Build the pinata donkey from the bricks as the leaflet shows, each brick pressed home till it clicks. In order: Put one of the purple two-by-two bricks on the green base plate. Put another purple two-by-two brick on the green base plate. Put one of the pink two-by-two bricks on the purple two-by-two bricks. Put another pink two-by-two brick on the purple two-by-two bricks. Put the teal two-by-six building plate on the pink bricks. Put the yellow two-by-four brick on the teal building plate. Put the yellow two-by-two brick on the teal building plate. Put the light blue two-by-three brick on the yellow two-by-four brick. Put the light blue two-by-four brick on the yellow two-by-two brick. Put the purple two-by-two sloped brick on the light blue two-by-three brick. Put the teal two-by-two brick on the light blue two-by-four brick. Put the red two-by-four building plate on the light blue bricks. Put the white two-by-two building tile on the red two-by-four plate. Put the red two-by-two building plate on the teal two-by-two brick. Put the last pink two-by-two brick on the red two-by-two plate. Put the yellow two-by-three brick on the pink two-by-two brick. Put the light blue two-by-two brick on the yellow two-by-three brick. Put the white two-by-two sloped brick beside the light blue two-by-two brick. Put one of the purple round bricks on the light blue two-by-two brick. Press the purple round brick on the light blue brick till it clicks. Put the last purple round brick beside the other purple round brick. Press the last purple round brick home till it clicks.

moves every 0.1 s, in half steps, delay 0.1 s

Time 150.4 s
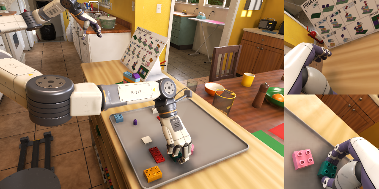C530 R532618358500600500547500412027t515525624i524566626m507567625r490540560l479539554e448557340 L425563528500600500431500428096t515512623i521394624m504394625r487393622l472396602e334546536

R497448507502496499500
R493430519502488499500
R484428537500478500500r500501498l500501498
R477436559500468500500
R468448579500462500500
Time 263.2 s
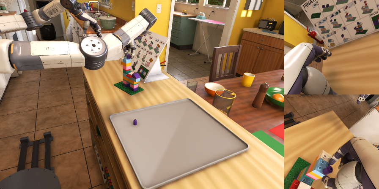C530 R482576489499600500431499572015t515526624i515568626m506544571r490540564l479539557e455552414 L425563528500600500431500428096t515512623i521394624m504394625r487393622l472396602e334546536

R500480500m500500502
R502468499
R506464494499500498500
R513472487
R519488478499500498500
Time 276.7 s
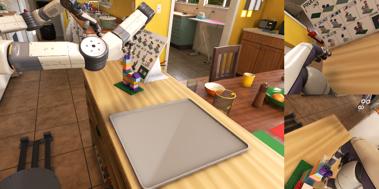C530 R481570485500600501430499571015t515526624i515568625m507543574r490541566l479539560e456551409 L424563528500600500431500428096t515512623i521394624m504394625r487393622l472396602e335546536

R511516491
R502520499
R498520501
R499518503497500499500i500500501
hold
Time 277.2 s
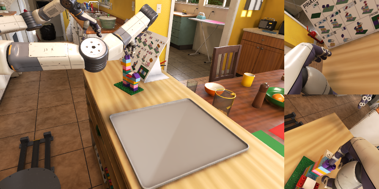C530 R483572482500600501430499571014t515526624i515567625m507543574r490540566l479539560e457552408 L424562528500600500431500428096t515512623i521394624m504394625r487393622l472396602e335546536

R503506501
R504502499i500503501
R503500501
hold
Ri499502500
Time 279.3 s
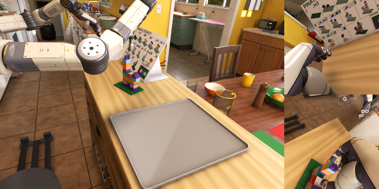C530 R480558465501600500430500571026t515519624i515576626m507543574r490540566l479539560e460549394 L424563528500600500431500428096t515512623i521394624m504394625r487393622l472396602e334546536

R484504433e500508428
R490514456
R496514479
hold
R500502500
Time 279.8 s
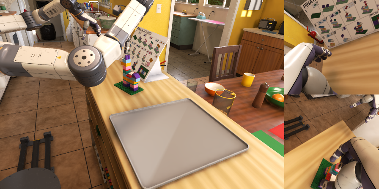C530 R477558450500600500430500571026t515519624i515575626m507543574r490540566l479539560e460551377 L424563528500600500431500428096t515512623i521394624m504394625r487393622l472396602e334546536

hold
hold
hold
hold
hold
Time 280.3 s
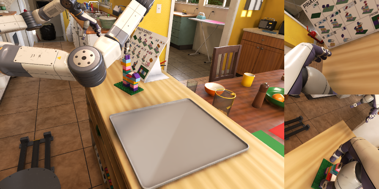C530 R477558450500600500430500571026t515519624i515575626m507543574r490540566l479539560e460551377 L424563528500600500431500428096t515512623i521394624m504394625r487393622l472396602e334546536

hold
hold
hold
hold
hold
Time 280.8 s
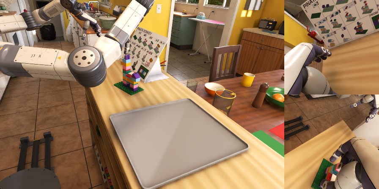C530 R477558450500600500430500571026t515519624i515575626m507543574r490540566l479539560e460551377 L425563528500600500431500428096t515512623i521394624m504394625r487393622l472396602e334546536

done
